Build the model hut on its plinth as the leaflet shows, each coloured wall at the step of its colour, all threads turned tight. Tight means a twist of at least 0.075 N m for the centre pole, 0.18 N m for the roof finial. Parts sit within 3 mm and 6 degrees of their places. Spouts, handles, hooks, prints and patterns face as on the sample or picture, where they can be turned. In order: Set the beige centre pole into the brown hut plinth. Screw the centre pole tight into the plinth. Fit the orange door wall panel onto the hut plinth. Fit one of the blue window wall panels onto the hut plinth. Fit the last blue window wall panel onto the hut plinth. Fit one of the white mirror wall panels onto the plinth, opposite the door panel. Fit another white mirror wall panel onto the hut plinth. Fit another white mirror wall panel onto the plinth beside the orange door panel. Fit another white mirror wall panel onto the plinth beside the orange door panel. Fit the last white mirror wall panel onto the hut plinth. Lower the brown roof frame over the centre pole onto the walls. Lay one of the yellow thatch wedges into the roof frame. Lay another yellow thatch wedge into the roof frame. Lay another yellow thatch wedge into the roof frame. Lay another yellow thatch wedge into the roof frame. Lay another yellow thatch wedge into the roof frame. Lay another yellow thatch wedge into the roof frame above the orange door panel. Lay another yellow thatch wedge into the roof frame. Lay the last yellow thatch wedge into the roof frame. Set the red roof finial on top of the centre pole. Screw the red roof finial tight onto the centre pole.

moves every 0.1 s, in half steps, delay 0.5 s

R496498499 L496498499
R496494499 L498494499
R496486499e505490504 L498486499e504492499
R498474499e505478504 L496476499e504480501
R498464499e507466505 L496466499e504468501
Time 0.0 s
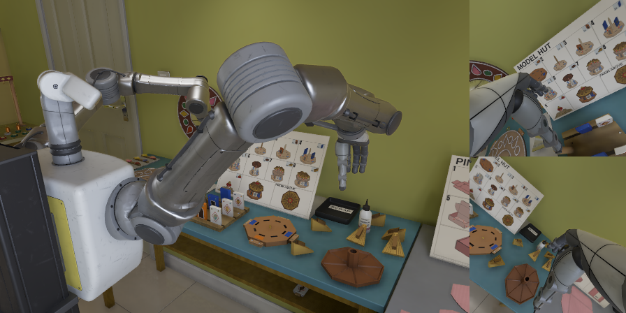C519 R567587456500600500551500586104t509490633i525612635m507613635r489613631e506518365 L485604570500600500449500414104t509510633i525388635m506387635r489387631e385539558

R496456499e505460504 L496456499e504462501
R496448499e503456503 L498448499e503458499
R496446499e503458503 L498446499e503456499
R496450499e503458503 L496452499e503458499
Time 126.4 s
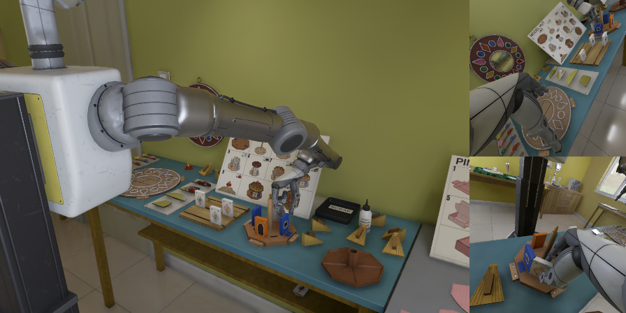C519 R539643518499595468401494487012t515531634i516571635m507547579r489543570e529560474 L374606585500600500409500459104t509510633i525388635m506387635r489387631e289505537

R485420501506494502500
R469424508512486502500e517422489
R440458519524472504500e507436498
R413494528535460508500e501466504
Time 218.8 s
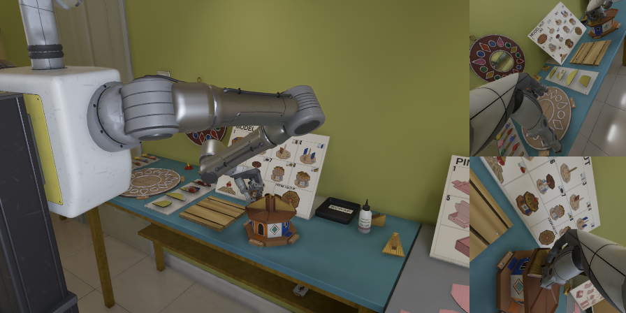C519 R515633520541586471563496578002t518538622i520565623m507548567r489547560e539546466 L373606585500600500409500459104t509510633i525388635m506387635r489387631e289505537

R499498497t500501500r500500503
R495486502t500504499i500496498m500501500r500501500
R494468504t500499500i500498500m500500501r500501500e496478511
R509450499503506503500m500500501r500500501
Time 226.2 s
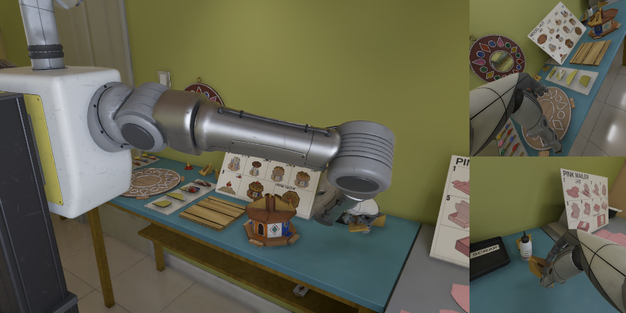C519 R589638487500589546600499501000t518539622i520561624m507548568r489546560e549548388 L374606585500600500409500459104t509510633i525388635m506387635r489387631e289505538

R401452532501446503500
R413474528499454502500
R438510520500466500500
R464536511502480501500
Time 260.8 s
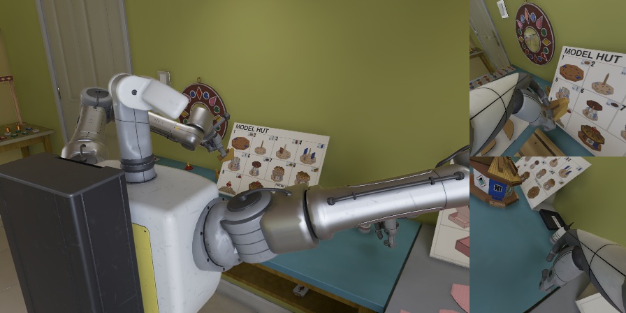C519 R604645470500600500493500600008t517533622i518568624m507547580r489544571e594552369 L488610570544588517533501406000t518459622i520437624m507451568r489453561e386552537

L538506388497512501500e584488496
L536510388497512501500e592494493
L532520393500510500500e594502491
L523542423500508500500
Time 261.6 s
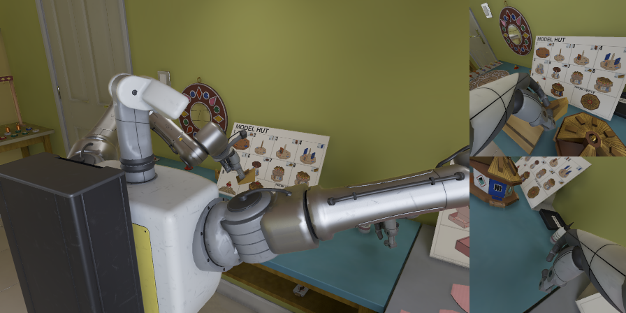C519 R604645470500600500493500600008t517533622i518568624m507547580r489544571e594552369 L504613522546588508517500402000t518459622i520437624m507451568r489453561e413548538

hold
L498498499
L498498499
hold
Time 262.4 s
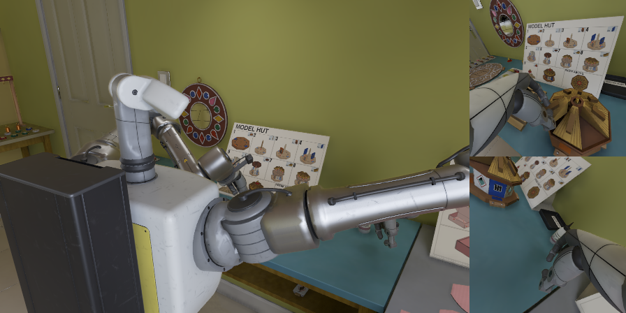C519 R604645470500600500493500600008t517533622i518568624m507547580r489544571e594552369 L508627510547588506513500401000t518459622i520437624m507451568r489453561e426562539

L501508498501492498500e512550502
L503512499501494498500e511550500
L511518500501496498500
L515522501
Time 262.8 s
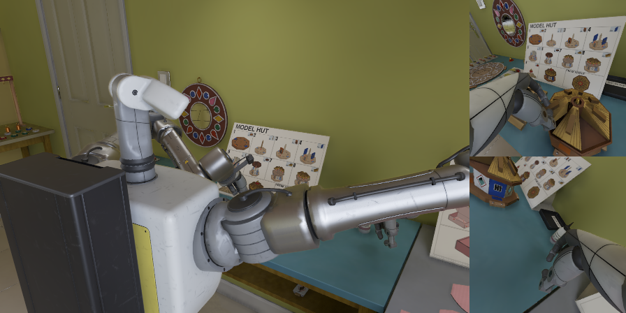C519 R604645470500600500493500600008t517533622i518568624m507547580r489544571e594552369 L508627510547588507516500401000t518459622i520437624m507451568r489453561e427566540

L511520500
L503516499
hold
hold
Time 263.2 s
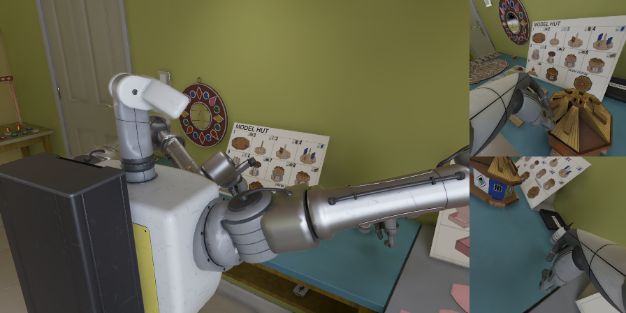C519 R604645470500600500493500600008t517533622i518568624m507547580r489544571e594551369 L509629510548587510521500402000t518459622i520437624m507451568r489453561e429577541

hold
Lt502494498i500507497
Lt501498499i500502499
Lt500501500i501500500
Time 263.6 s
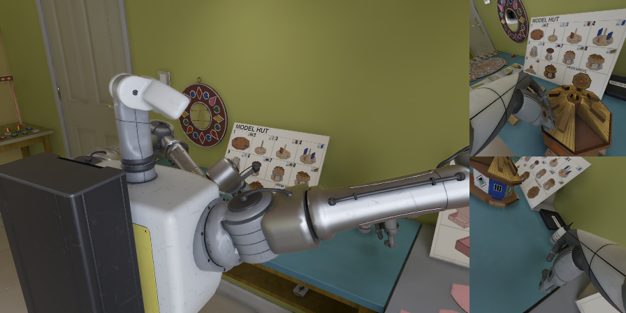C519 R604645470500600500493500600008t517533622i518568624m507547580r489544571e594552369 L511634510548587511522500402000t518459622i520437624m507451568r489453561e431581540

L498500499i501499500
Lt500501500i500499500
hold
Lt500503500i500497500
Lt499507500i499493500m500501504r500501503
Lt499508500i498493500m500502507r500503506
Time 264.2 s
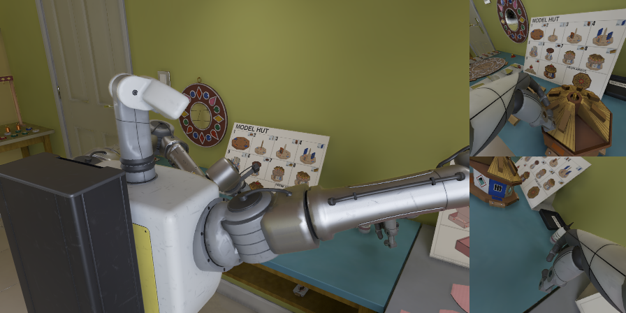C519 R604645470500600500493500600008t517533622i518568624m507547580r489544571e594552369 L511634510548587510521500402001t518461622i520436624m507451568r489453561e431581540

Lt499507500i498497500m500502508r500503507
Lt499505500m500500507r500502506
Li500502500m500500505r500501504
L496496501m500500503r500500503
L489482500t500500501m500500502
L482468504500502500500t500498500i500502499
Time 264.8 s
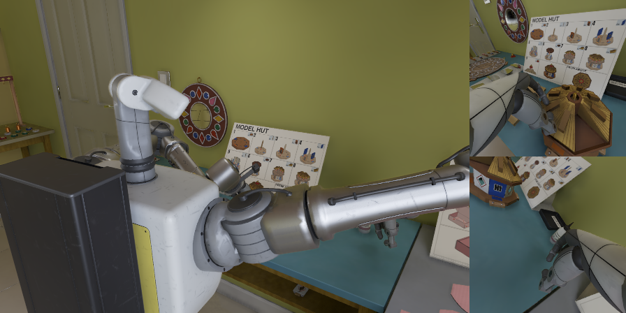C519 R604645470500600500493500600008t517533622i518568624m507547580r489544571e594552369 L511634510548587510521500402009t517467622i519430624m507452572r489455564e431581540

L477458530501508504500t501494499i501506498m500500498r500500498
L473456563499514508500t501498500i500500501m500500501r501500500
L474456589498520510500t500498500i500501500m500500501e392448512
L474456601498524512500t500501501i499497501r500500501e388450504
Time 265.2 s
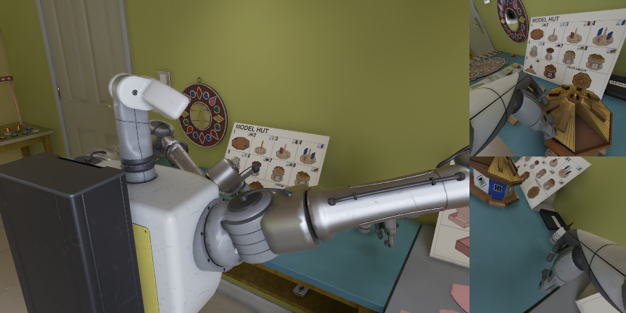C519 R604645470500600500493500600008t517533622i518568624m507547580r489544571e594552369 L511634510548587510521500402013t516471622i518430624m507453579r489457570e431581540

L475454606500524513500e394456498
L475456606500524513500e409466493
L477458604502524513500e422470491
L477458606502526511500e439468487
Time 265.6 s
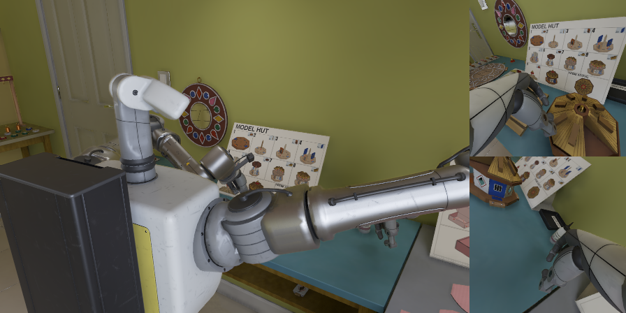C519 R604645470500600500493500600008t517533622i518568624m507547580r489544571e594552369 L507626517546588508516500401008t517467622i519434623m507453579r489456570e420575542

L475458606502526511500e452474487
L475456606502524511500e465480490
L477458604504524512500e477482492
L477458604504524512500
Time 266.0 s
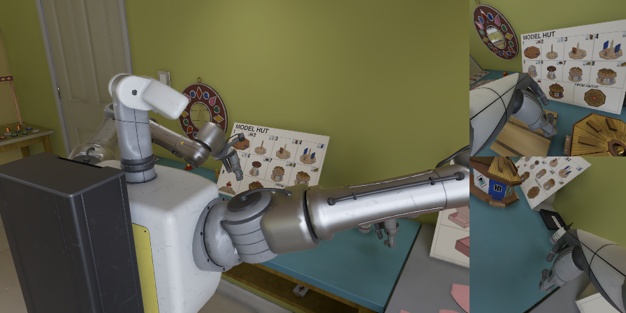C519 R604645470500600500493500600008t517533622i518568624m507547580r489544571e594552369 L503619536539592500501500400010t517468623i518431624m507453580r489456571e398565542

L475458604507524511500
L478458603507524511500
L478458603507524511500
L478458603507524511500
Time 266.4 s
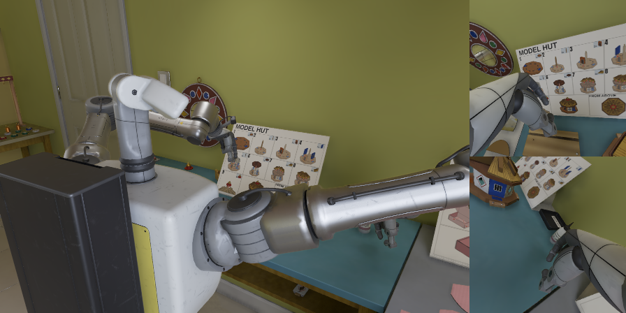C519 R604645470500600500493500600008t517533622i518568624m507547580r489544571e594551369 L497609561528596494480499402010t517468623i518431624m507453580r489456571e387559539

L476460602509524512500
L476460602509522512500
L478460603509522512500
L479470599509524510500
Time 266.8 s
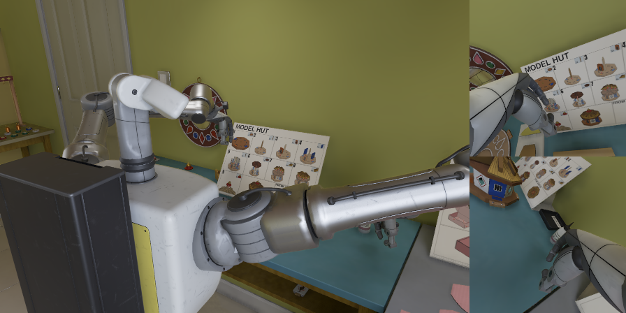C519 R604645470500600500493500600008t517533622i518568624m507547580r489544571e594551369 L492600584518598492462500408010t517468623i518431624m507453580r489456571e386555538

L482512579510520508500e568518507
L487558555508512507500e544532507
L492592529505506504500e517548512
L496608511e498554512
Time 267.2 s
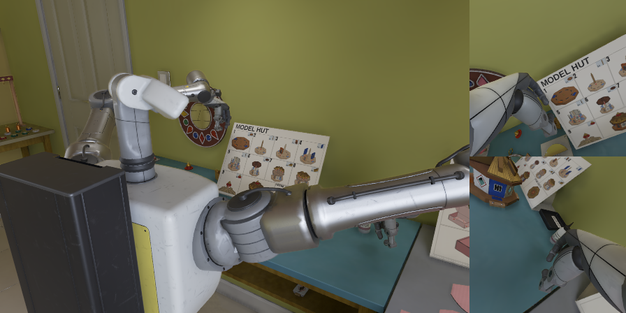C519 R604645470500600500493500600008t517533622i518568624m507547580r489544571e594551369 L486591607508600494446500416010t517468623i518431624m507453580r489456571e394554539

L497616503502500501500e495556513
L497612501502502501500
L497614501
L497612501
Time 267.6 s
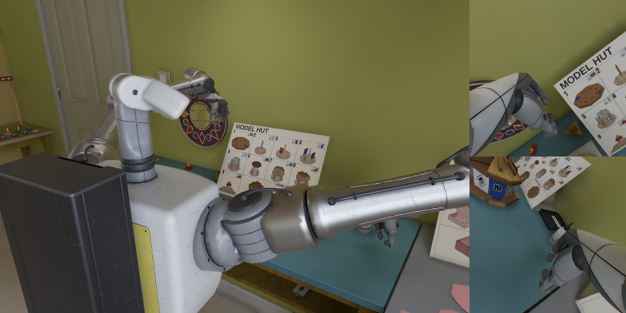C519 R604645470500600500493500600008t517533622i518568624m507547580r489544571e594552368 L483591623502600498435500424010t517468623i518431624m507453580r489456571e406557541

L497604501
L497592501e515546501
L497568501
L498544499
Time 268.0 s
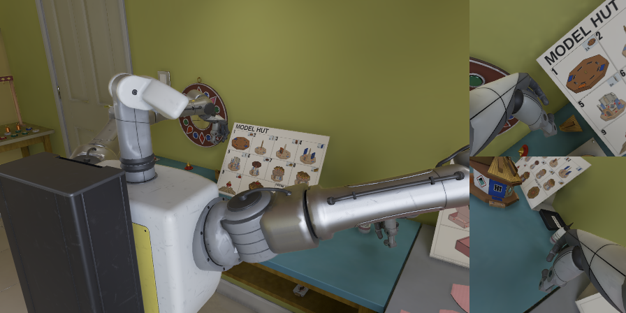C519 R604645470500600500493500600008t517533622i518568624m507547580r489544571e594551368 L482614626500600500433500425010t517468623i518431624m507453580r489456571e404568543

L496520499
hold
hold
L499498497
